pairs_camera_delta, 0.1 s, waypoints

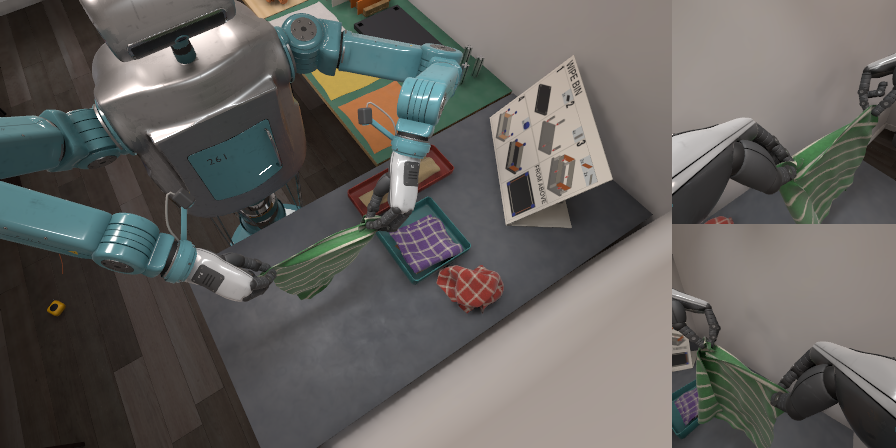R -120 82 639, 46 0 89, 69 64 -35, 0, tips 15 40 123, 17 54 124, 7 45 63. L 67 -10 684, -46 52 72, -28 -86 43, 0, tips 16 -44 122, 20 -57 125, 4 -52 123. Base. Camera 1781, -5 -44 -90

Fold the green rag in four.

R: position x=-1 y=+0 z=-1 rotation rx=+0.2 ry=+0.1 rz=-0.2 thumb thumb_x=+2 thumb_y=+22 thumb_z=-10 index index_x=+4 index_y=-21 index_z=-10 middle middle_x=+0 middle_y=+0 middle_z=+0 | L: position x=-1 y=+1 z=+0 rotation rx=+0.0 ry=+0.0 rz=-0.1 thumb thumb_x=+2 thumb_y=-18 thumb_z=-8 index index_x=+0 index_y=+17 index_z=-7 middle middle_x=+0 middle_y=+4 middle_z=-2 | base forward=+1 left=+0 turn_left=+0.0
